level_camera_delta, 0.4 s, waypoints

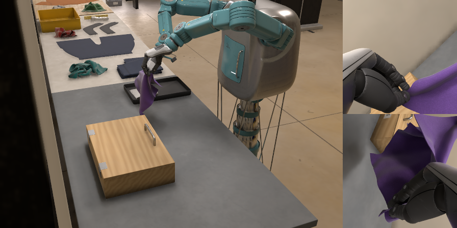R -147 717 1649, -62 78 8, -15 -2 -99, 0, tips 14 41 125, 22 47 125, 4 50 125. L -91 608 1463, -21 97 -7, 93 23 28, 0, tips 15 -42 122, 21 -55 124, 4 -54 124. Base. Camera 1736, 0 48 87, 100 0 0

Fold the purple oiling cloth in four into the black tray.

R482450501499506491501t503521492i497489495m501494497 L497507483499496502500t502488495i499508497m500503499 B500499500
